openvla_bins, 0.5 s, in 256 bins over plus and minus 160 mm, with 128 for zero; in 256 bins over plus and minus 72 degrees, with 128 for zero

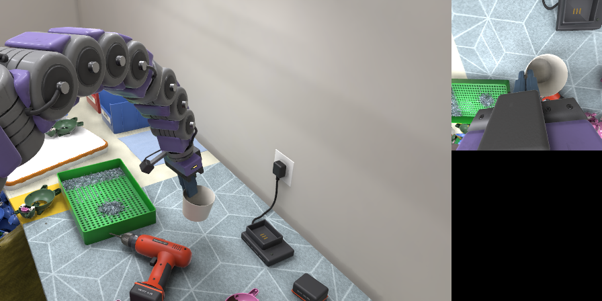R -91 100 1113, 13 76 64, 66 42 -63, 6. Base. Camera 797, 4 -86 -51

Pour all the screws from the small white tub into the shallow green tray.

151 187 145 128 128 111 0 128 128 128
